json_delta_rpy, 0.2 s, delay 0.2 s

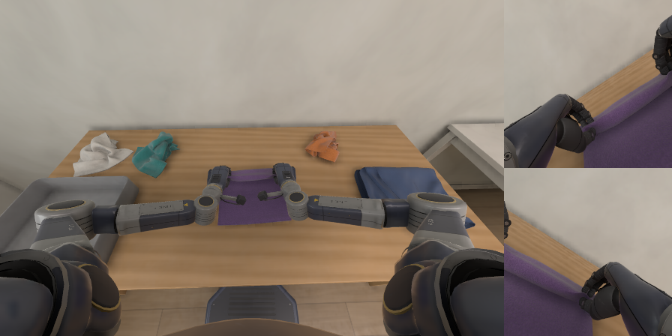R 531 -102 840, 49 10 -86, 87 -1 49, 7, tips 17 37 124, 21 59 125, 4 59 126, -13 57 122, -28 59 109. L 517 101 840, 49 -10 -87, -87 0 -49, 6, tips 17 -39 122, 21 -61 125, 4 -60 125, -13 -56 122, -27 -57 109. Base. Head 0 52. Camera 109 0 1427, 62 0 -79, 0 -100 0

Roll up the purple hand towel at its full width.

{"right": {"position": {"x": -0.6, "y": 0.1, "z": 2.6}, "rotation": {"roll": 0.1, "pitch": 4.3, "yaw": 0.4}, "grip": 0.22, "index": {"index_x": 0.2, "index_y": 1.3, "index_z": 0.2}, "middle": {"middle_x": -0.2, "middle_y": 1.0, "middle_z": 0.8}, "ring": {"ring_x": 0.0, "ring_y": 2.5, "ring_z": -0.6}, "little": {"little_x": 0.0, "little_y": 1.8, "little_z": 0.0}}, "left": {"position": {"x": -0.5, "y": 0.7, "z": 3.0}, "rotation": {"roll": 0.0, "pitch": 4.4, "yaw": -0.3}, "grip": 0.18, "thumb": {"thumb_x": -0.3, "thumb_y": 11.3, "thumb_z": 1.4}, "index": {"index_x": -0.2, "index_y": -7.5, "index_z": 1.1}, "middle": {"middle_x": 0.0, "middle_y": -6.0, "middle_z": 0.8}, "ring": {"ring_x": 0.0, "ring_y": -7.9, "ring_z": -0.9}, "little": {"little_x": -1.0, "little_y": -8.2, "little_z": 0.0}}}
